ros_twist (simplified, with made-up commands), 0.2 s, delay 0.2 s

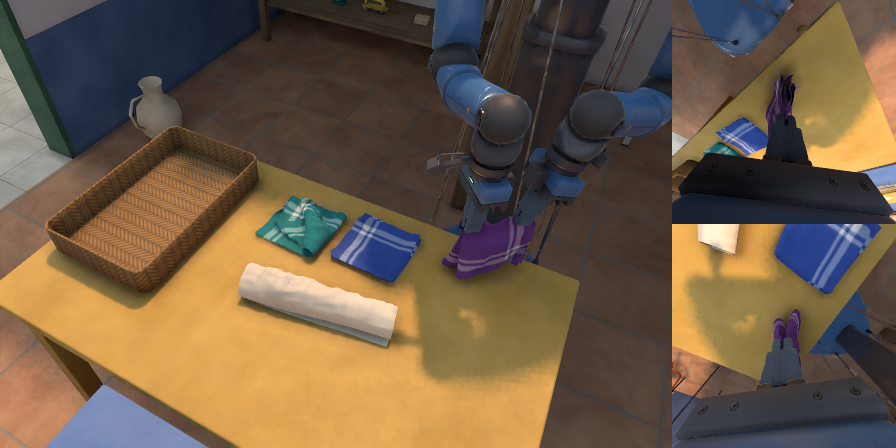R 433 -7 156, 1 0 -100, -76 -64 -1, 3. L 369 71 156, 15 -19 -97, 77 64 -1, 3. Base. Camera 1108 68 810, -61 -32 -72, -48 88 2

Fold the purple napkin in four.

right_twist: {linear: {x: -0.119, y: -0.031, z: -0.003}, angular: {x: 0.01, y: -0.02, z: -0.56}}
right_gripper: {position: 0.002}
left_twist: {linear: {x: -0.064, y: -0.002, z: 0.002}, angular: {x: -0.01, y: 0.00, z: -0.56}}
left_gripper: {position: 0.000}
cmd_vel: {linear: {x: 0.000, y: 0.000}, angular: {z: 0.00}}
